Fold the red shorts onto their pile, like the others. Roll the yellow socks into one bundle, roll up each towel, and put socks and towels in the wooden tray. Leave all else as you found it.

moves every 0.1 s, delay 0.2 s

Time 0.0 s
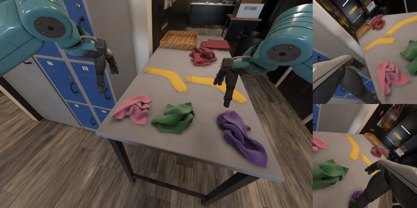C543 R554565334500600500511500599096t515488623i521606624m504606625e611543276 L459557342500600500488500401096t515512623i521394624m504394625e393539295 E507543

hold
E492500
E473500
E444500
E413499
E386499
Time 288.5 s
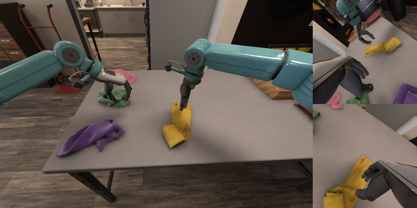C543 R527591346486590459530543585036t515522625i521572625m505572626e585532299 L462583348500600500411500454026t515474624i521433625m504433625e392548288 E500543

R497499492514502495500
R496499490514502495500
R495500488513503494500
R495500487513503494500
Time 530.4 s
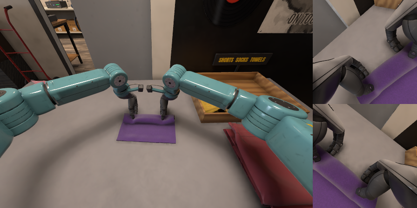C543 R507611350489591460503540592028t516525625i521568626m504569626e570559302 L472611352509591460497460408029t516476624i521432626m504432626e413552299 E500543

R500502499493500500500t499506500i500493500 L500503499493500501500m500506500
R501501500493500500500t499506500i500492500m500494500 L500502499493500501500t500494500i500506500m500506500
R500501500493500500500t499506499i500492499m500494499 L500501499493500500500t500493500i500506500m500506500
R500501499493500500500t499507499i500491499m500494499 L500502499493500500500t500493499i500507499m500507499
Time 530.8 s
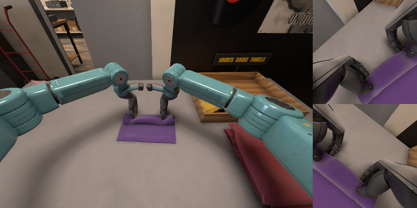C543 R507611350489587453504548588019t516529625i521562626m504563626e566559302 L472611351508587452497452412021t515473625i521437626m504437626e417552300 E500543

R500502499493500501500t499503499i500491499m500494499 L500502499493500500500t500492499i500508499m500507499
R500502499493500501500i499491499m500494500 L500501499493500501500t500497499i500508499m500507499
R500502499494500500500i499495498m500494499 L500501499493500501500m500507499
R500501499494499500500m500493499 L500501500494500500500i500502499m500508499
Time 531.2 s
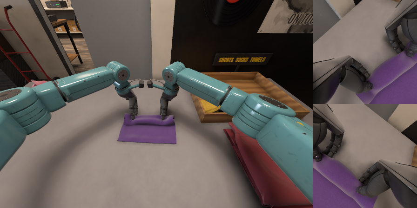C543 R507611349488583445503556583014t516529625i522557627m504560626e563558302 L472611350508582444497444417014t515471625i521441626m504442626e420553301 E500543

Ri500499499m500493499 L500501499m500508499
R500500499499500500500m500493499 Lt500494499i500503499m500503498
Rm500493499 Lt501482495i499511497m501506496
Rt501511498i500493498m500496498 Lt502471490i498518493m501509494
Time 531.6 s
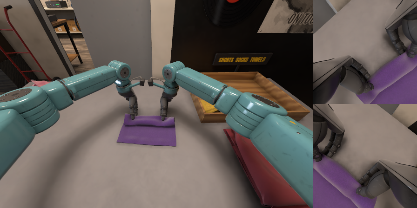C543 R507611348488577438502563578011t515527625i521552626m504554627e559558302 L472611349508578437497437422012t516473625i522444626m504448627e424553302 E500543

Rt502524493i499485494m501492495 Lt503465485i498521490m501513493
Rt503535487i497479490m501489493
Rt504538484i495478488m501487492 Li499520490m501513493
Ri494480489m501487493 Lt503469486
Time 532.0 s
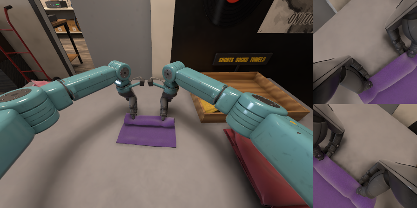C543 R507611348488578438503563578006t515529625i524548625m504552626e559558303 L472611350508578438497438422003t516466624i520449625m504448626e424553302 E500543

Ri495479488 Lt503468486m501514493
Rt505537484i496478488 Li498520490
hold
Li498521490m501515492
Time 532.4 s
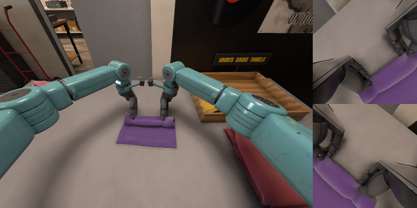C543 R507611348488578438503563578004t513531625i521548625m501551625e559558303 L472611350508578438497438422003t517466624i521449625m505447626e424553302 E500543

Rm504487493 Lt503467485
R500499500503500500500 L500499500503501500500
R500497500507501499500e515498500 L499498500506501500500i498521489e487495498
R501495499511502499500 L499496499510501500500
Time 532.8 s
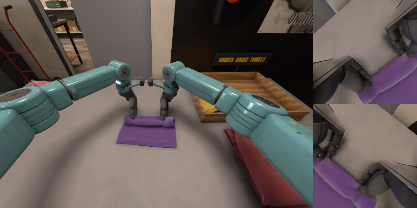C543 R507611348488578438503562578004t514531625i522548625m501551626e559558303 L472611350508578438497438422002t516466624i521450625m504449627e424553302 E500543

R501494499513502499500 L499493499514502500500
R501493499514501499500 L499492499515502499500
R500493500515501499500 L499492500515501499500
R500492500516501499500 L499492501515501499500
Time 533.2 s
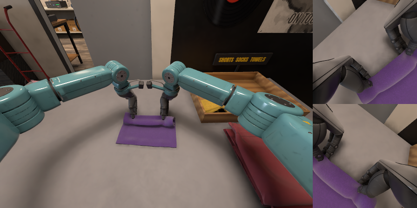C543 R507609348488589455506546589004t513531625i522549625m501551626e569557302 L472609350507588454495454411002t517466624i521450625m504448627e414550299 E500543

R501491500516501500500 L499492501516501500500
R501490501515500500500 L499490501516500500500
R500490502515500499500 L500488503515500499500
R500488502515500499500 L499488505515500499500
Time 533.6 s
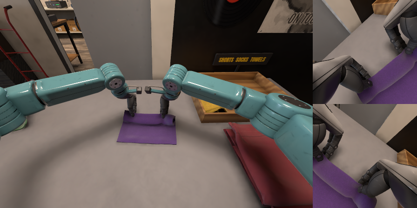C543 R507606349489597477507524597003t513532625i522549625m501551626e575557301 L472606351507597475494476403001t517465624i521450625m504448627e407549296 E500543

R500488503515500499500e509494499 L499489505516500499500
R501491503515500498500 L500490505516500499500
R501493503515500498500 L499493505515500499500e490500494
R501497503515500499500 L499496504515500498500m502515492e491503494
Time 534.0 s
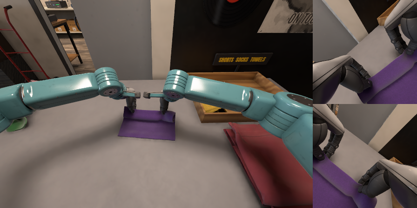C543 R507601351490600499507502600003t512532624i522548625m501551626e579555301 L472601353509600498493498400001t517465624i521449625m504448627e402549294 E500543

R501500503516500499500m504486493 L499499504516500499500e490507493
R501501503516500499500 L499501503516500499500t502467485i498522489
R500501503515500499500 L499501503515500499500
R500501503515500499500 L499501503515500499500m504514492
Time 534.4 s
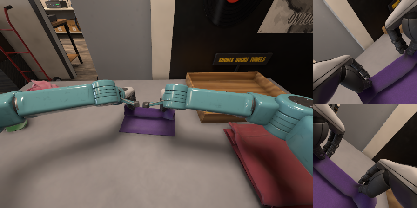C543 R507600353492598519507481598002t512533624i522548625m502551627e580557300 L472600356510598518493518402000t517465624i521449625m501450627e399551292 E500543

R501502502516500498500 L498501502516500499500i498523489
R501502500516501498500 L499501500516500499500
R501502497515501499500e499507498 L499502497516500499500
R501502490514500499500 L499502491514499499500t502467485
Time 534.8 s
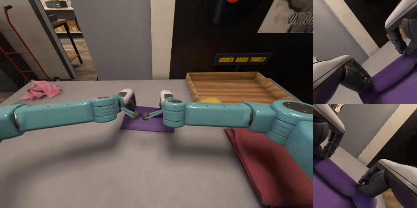C543 R507600355493591541506459591001t512534624i522548625m502551627e581560299 L472600357512591539493540409000t517464624i521449626m503449627e397556289 E500543

R501501485512500499500 L499501485512499499500i497523488m502515491
R501501483510500499500 L499500483511500499500e494510492
R500502483509500499500 L499501483510500499500
R500504483508500499500 L499504484508500500500
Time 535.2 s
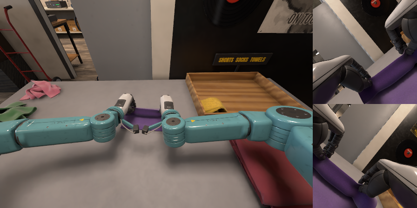C543 R507601351494582558506443582000t511534624i522548625m502552627e581564298 L472601353513582556494557418000t518464624i522449626m504449627e395563286 E500543

R500507484506500499500 L499507485506500500500
R501509485505500499500e497508498 L499509485505500500500
R501510486505500500500e496508498 L499510486505499500500
R500511487504500500500 L499511487505499500500
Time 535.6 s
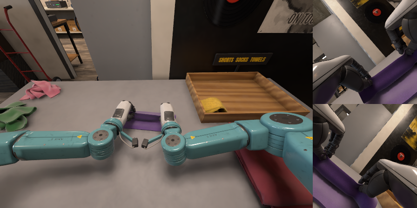C543 R507603343495574567505433574000t511535624i522548625m502552627e580569296 L472603346514575565494566425000t518464624i522449626m504449627e393569282 E500543

R500512488503500499500 L499511488504500500500
R501510490502501499500 L499509491
R501508494 L499508494501500500500
R501505497500500500500
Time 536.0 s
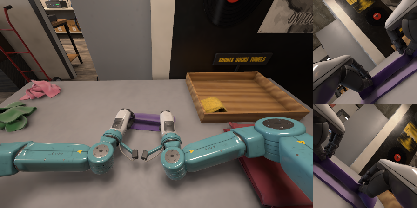C543 R507607338495571571505430571000t511535624i522548625m502552627e579573295 L472607341514571569495570429000t518464624i522449626m504449627e393573279 E500543

L499503499
hold
hold
hold
R501500500t507532486 L499500500i496523489
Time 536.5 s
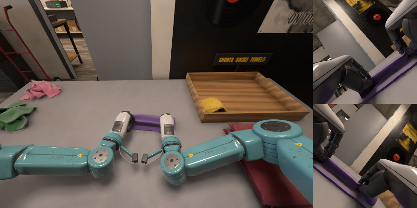C543 R507608337495570571505429571000t511535624i522548625m502552627e578574295 L472608340515571569495570429000t518464624i522449626m504449627e393574279 E500543

R501498500t506524491i497486493m503492494 L499498500t500476490i497515493m501509494
Rt505508498i499503499m501503497 Lt498493497i499499498m500496497
Rt504496500i500514500m501510497 Lt497505499i499488500m500488498
R500500500t503494501i497515500m501510498 Lt495506500i495486500m500488499
Rt502492501i498513499m501509499 Lt496508500i497488499m501489499
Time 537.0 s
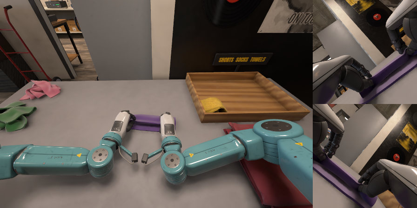C543 R507607337495571571505429571004t513535624i523553626m503556627e579573295 L472607340514571569495570429003t519464624i525447626m504446626e393574279 E500543

Rt500496501m501504500 Lm501495500
Rt500499500i500501500 Lt500501500i500499500m500499500
hold
R500500499t500504499i500502500 L501500499t501494499i500501500m499500500
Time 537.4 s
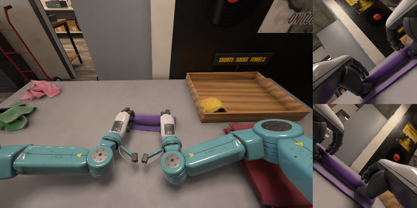C543 R507607337495571571505430571022t515529625i521566625m504565625e579573295 L472607340514571569495570429023t515472624i521434625m504434625e393574279 E500543

R500499495t500508499i500501500m500499500 L501499495t501489498i500504499m500502499e501498501
R500498490t500510498i500498500m500498500 L500498490t501488497i500505498m500503499e499499500
R500496488499500500500t501509497i500496499m500498499 L500496488499500500500i500504499e498499499
R500495488497500500500t500505498 L500495488496500500500t500497500
R500493490493500500500t500501500i500499500m500499500 L499493490493499500500t500500501i499500500m501500500
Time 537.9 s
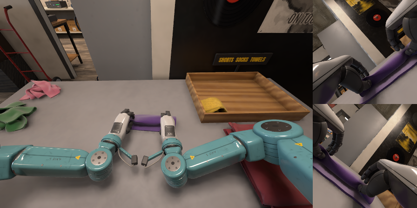C543 R507606334495571570505430571011t516538623i521565625m504564625e579574294 L472606336514571569495570429009t516462622i521438624m504437624e392573279 E500543

R500492492490500500500t499489503i500501501m500501501e501492503 L500492493491499500500t500501501m500500501
R500494496493500500500 L500494496493500500500t500501500i500499500
Lt500501500
Lt500502501i501499501
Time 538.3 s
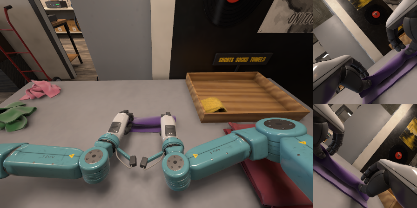C543 R507604330495578563505438578014t515535623i521564625m504564625e579572295 L472604333514578561496563422011t516463623i520437624m504436625e391571279 E500543

hold
hold
hold
R500496502496500500500t500498500i500502500m500502500 L500496502496500501500
R500492504491500500500t500492500i500507500m500508500 L500492504492500501500t500505500i500496500m500497500
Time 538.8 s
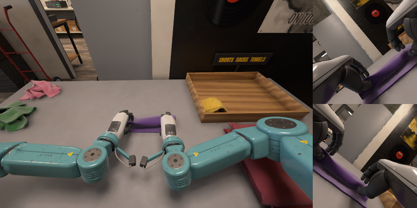C543 R507604330495578562505438579020t515529625i521565625m504564625e579572295 L472604332514578560495561421014t515465624i521436625m504437625e391571279 E500543

R501489507487500501500t500487500i500512500m500513500 L500489506487500501500t500515501i500489501m500488501
R501488509483500501500t500484500i500515500m500516500 L500488507483500502500t500521500i500483500m500484500
R501489510482500501500 L500489509482500502500t500518500i500486500m500485500e502475512
R501492510482500502500 L500492510482500502500e504476512
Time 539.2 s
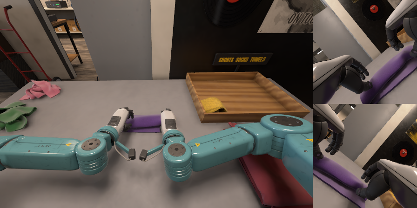C543 R507601331495585552505448585034t515523625i521571625m504571625e581569296 L472601334513585551495552415023t515471625i521432625m504433626e391567281 E500543

R500495510481500502500 L500495510481500501500e505480510
R500498511481500501500 L500498510481500501500
R500500512482500501500 L500500511481500501500
R500501513482500502500e497491504 L501501512481500501500
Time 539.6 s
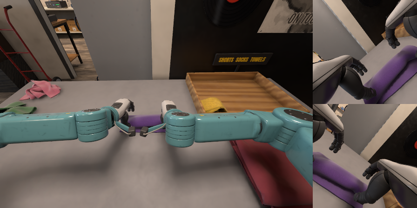C543 R507598335493596527506474596056t515512625i521582625m504582625e583564297 L471598337510596526494527404055t515488625i521418625m504418626e392557286 E500543

R500501513482500502500 L501501513482500501500
R500502513482500501500 L500502514482500502500
R500504513482500501500 L500504514482500501500
R500506514482500502500 L501506514482500501500
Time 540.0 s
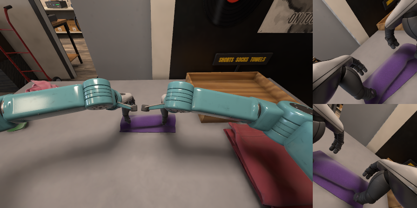C543 R507598340491600496507505600056t515511625i521582625m504583625e580560299 L472598342508600495493496400056t515488625i521418625m504418626e399551292 E500543

R501506512486500501500 L500506512485500501500
R501505508490500501500 L500504509490500500500e513496507
R500502504 L500502504495500500500
R500501501499500500500 L500501501
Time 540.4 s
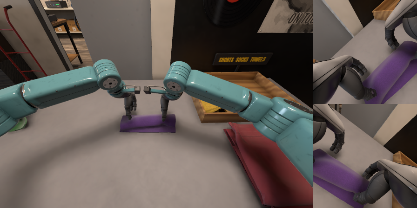C543 R507601344489595472506528596056t515511625i521582625m504583625e575559300 L472601346507595471494471404056t515488625i521418625m504418626e406550296 E500543

hold
R500500500
Rt500498500i500502500m500502500 Lt500502500i500498500m500498500
R500500500501499500500 L500500497502499500500
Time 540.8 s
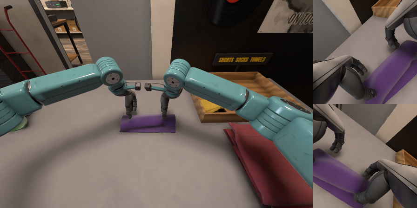C543 R507601345489595470506531595056t515511625i521582625m504583625e575559300 L472601347507595468494469405056t515488625i521418625m504418626e407550296 E500543

R500500500503498500500 L500500494503498500500
R500501500505498500500 L500501491504497500500
R500502500505497500500 L500502489505496500500
R500503499505496500500 L501504488506496500500
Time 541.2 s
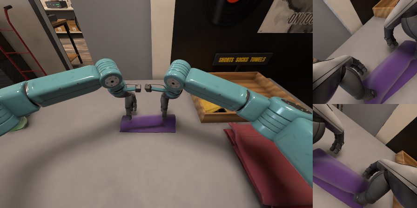C543 R507601345490596473504527596059t515510625i521584625m504584625e576560300 L472601345508596472496473404059t515490625i522416625m504416625e405550295 E500543

R500504499506496500500 L501504488506496499500
R501506500506496500500 L501506490505496499500
R501509500505496500500 L501509492504496500500
R500511500503496500500 L500510495503496500500
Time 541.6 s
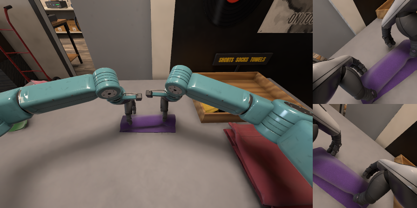C543 R508603345491598481498519598060t515510625i521584625m504584625e579561299 L472603340510598481502481402059t515490625i522416625m504416625e401552293 E500543

R500512500 L500510498502497500500
R500512500501499501500 L500511499
R500512500501499501500 L500512499501499500500
R500509500500499500500 L500509500
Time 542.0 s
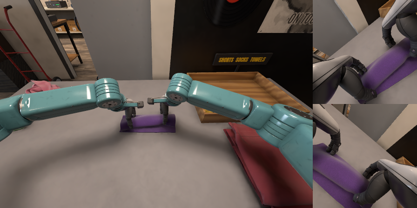C543 R508608345491598484494516599060t515510625i521584625m504584625e580564298 L472608339511598485506484401059t515490625i522416625m504416625e401555292 E500543

R500507500 L500507500
hold
Lm500498500
Li499500500
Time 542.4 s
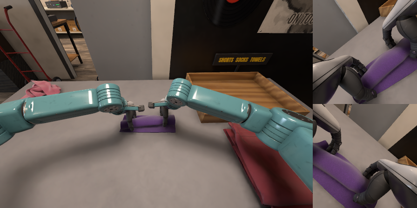C543 R507611345492598484493516599060t515509625i521584625m504584625e580566297 L473610339511598487507486401059t515490625i521416625m504417625e401557292 E500543

hold
Lm500498501
Rt500503500i500497501m500497501 Lt500498500i500502500m500502501
R500501500t500509500i500491501m500492501 Lt500492500i500508500m500508501
Rt500512500i500488500m500488500 L499502500498500500500t500489500i500512500m500512500
R500501500499500500500t500511500i500488500m500487500 Lt500489500i500512500m500512500
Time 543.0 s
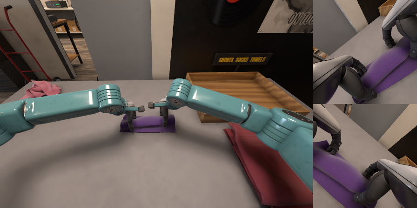C543 R507611345492598484493516599057t515511625i521582626m504583625e580566297 L473610339511599487507486401058t515489625i521417625m504417625e401557292 E500543

R500501500t500510500i500487500m500487500 Lt500489500i500512500m500512500
Rt500510500i500494500m500489500e500496501 Lt500489500i500512500m500511500
R500500500499500500500t500510499i500493499m500494499 L499502500498500501500t500490500i500506500m499505500
R500500500t500505499m500496499 Lt499494500i500505500m499504500
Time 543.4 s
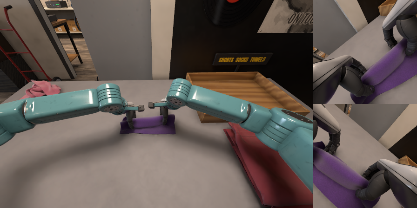C543 R507611345492598483493516598027t515524625i521566626m504566626e580565298 L473611339511598485507485401028t516476625i521433626m505434626e401557292 E500543

R500501500499500500500t500501499i500498499m500498499 Lt499494498i500505499m500503499
R500501500t501511497i500493498m500495498 L499503500499499500500t500482494i500514496m500508497
R500501500499500500500t502522493i499486496m500492497 Lt501475491i499518494m500510496
Rt503526490i499484494m500490496 L499502500499500500500t501480493i499514495m500508497
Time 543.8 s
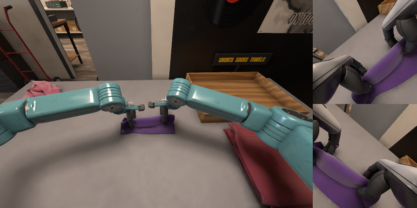C543 R507612345491598482493518598020t515528624i521563625m504564625e580565298 L473611339511598484507483402018t516471624i521438626m504437625e402556293 E500543

Rt502522492i499486495 Lt500484495i499511496m501506498
Rt503518494i500489496m500493497 L499502500499500500500t500487497i500510497m501505499
Rt503516495i500491497m500494498 Lt500489497i500509497m500504499
Rt503514496 Lt500490498i500508498
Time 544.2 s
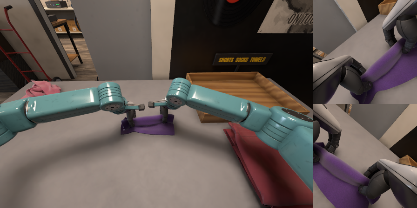C543 R507612345491598481493518598012t514534623i521559624m504561625e580565298 L473611339511598483507482402013t517468623i521440625m504439625e402557293 E500543

Rt502512497i499493498 Lt499492498i500507498
Rt502510498i499494499m500495499 Lt499493498i500505498m500503499
Rt502508498i499495499 Lt499495499i500504499
R500500500t502505499i500496499m500496499 L499502499t499497499i500503499m500502499
R501495500501501500500t501504499i500497499 L499497500501501501500
R501489500502501500500t501503500i500498500m500497499 L500492501502502501500
R501481500505502500500t501503500 L500484503505502501500e497490501
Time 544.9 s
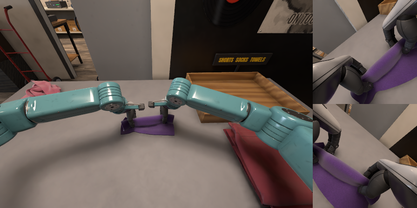C543 R507611345491598481493518598014t514532624i521560625m504561626e580565298 L473611339511598483507482402017t517471624i521439626m504439625e402556293 E500543

R502475500509502500500t501503499i500498499 L500478505508502501500t499493499i499504499e496487501
R501474501511501500500t501503499i500498499 L501476507511501501500
R500476504513501500500 L501477508513500500500
R500479505514500500500i500498500 L500479509514500500500
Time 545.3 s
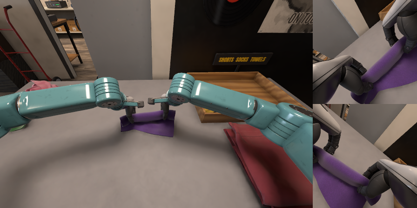C543 R508602345491599491496508600016t515530624i521561625m504561626e582562298 L473603341509599492504491400017t517470624i521439626m504439625e401553293 E500543

R500482505515500500500t500503500 L500480510515500501500t499496499
R500482506515500501500 L500481511515500501500t499497499i500503499m500502500
R500481507514500501500t500502500e505494499 L500482512515500500500
R501481509514500500500e505493499 L501481513514500500500t499498500
